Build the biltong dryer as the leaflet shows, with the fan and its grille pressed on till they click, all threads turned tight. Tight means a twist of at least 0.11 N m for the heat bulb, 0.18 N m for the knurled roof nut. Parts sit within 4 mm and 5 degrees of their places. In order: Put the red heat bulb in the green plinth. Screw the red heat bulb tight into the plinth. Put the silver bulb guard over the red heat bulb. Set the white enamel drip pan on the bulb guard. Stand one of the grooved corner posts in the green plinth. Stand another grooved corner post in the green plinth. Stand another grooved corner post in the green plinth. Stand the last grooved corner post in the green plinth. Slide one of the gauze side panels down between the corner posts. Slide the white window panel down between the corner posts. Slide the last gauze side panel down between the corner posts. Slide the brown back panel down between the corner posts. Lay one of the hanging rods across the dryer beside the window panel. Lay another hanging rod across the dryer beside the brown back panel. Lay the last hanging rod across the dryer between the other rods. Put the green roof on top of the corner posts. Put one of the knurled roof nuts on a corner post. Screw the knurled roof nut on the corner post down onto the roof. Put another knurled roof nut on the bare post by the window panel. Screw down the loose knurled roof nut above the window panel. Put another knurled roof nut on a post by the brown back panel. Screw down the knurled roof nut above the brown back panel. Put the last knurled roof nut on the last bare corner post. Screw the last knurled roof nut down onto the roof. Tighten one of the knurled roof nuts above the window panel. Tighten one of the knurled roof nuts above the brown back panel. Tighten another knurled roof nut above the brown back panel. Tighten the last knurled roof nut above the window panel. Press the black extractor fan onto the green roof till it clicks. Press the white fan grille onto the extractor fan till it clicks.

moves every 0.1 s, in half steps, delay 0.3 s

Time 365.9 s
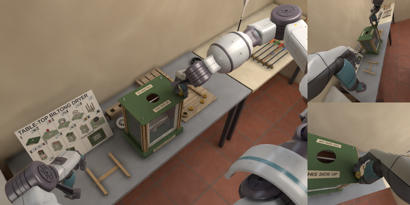C549 R533735472500600500481500598000t504545653i540571654m509555587e638654496 L437700343500600500492500400077t521491654i530394655m506393654e488635221

Rt510504499i494495498
Rt512505498i494495497
Rt513506498i494495497
Rt513507498i494494497
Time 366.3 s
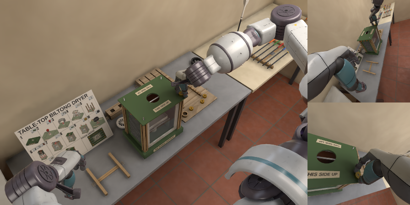C549 R533735472500600500481500598000t506544653i536572655m509555587e638654496 L437700343500600500492500400077t521491654i530394655m506393654e488635221

Rt511508497i494493497
Rt510510497
Rt504499499i497502500
Rt502497500i499505500
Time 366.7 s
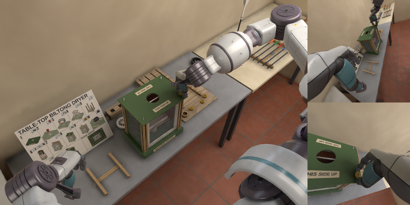C549 R533735472500600500481500598007t514539653i529576655m509555587e638654496 L437700343500600500492500400077t521491654i530394655m506393654e488635221

Rt500496500i500505500
Rt496498500i504503500
Rt489501500i510499500
Rt484507500i514494500
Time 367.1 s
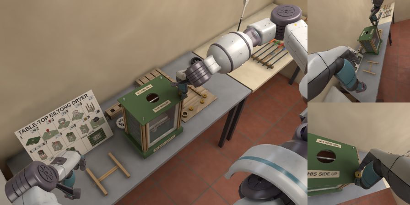C549 R533735472500600500481500598012t520536653i524580655m509555587e638654496 L437700343500600500492500400077t521491654i530394655m506393654e489635221

Rt485509500i513491500
Rt493510500i506491500
Rt502510499i499491499
Rt509511499i495490498
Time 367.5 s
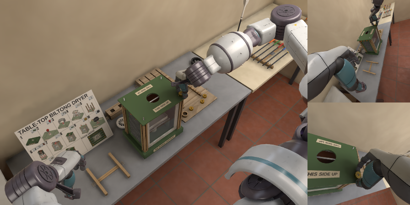C549 R533735472500600500481500598012t510536653i534580655m509555587e638654496 L437700343500600500492500400077t521491654i530394655m506393654e488635221

Rt510506500i495492498
Rt509504500i495494498
Rt509504499
Rt510504499i495495497
